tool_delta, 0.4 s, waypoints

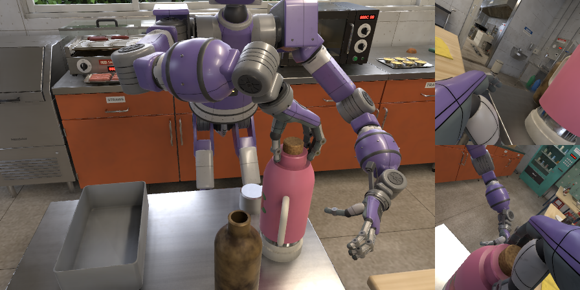R 157 352 569, 1 100 -2, 93 0 38, 54, tips 14 13 124, 21 83 125, 3 82 126, -13 75 122. L 299 589 584, -91 40 -9, -3 14 99, 96, tips 15 31 112, 21 -123 112, 4 -124 113, -13 -125 110. Base. Camera 633, 0 50 86, 100 0 0

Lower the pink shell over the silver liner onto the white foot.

R500500503500500500485t503545485i499470493m500482496r500500500 L500500500t500500500i500500501m500500500 B500500500
